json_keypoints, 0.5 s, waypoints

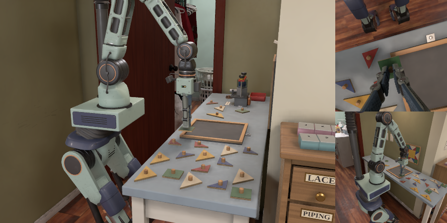R 350 -10 73, 1 -1 -100, 1 100 -1, 11. Base. Camera 668 -1214 461, -30 92 -27, 95 31 0
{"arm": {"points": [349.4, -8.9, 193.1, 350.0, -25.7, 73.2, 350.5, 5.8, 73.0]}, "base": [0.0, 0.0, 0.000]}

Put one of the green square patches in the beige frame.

{"arm": {"points": [360.6, 38.0, 178.4, 361.5, 28.3, 58.4, 361.9, 48.4, 58.4]}, "base": [-0.3, 0.0, 0.000]}
